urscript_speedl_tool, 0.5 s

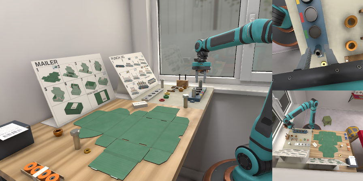R 409 262 1080, -11 97 -19, -87 0 50, 36. Camera 331, -2 27 96, 100 7 0

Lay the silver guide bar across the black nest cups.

speedl(in_tool([0.163, 0.084, 0.020, 0.00, -0.16, 0.00]), a=5)
rq_move(101)
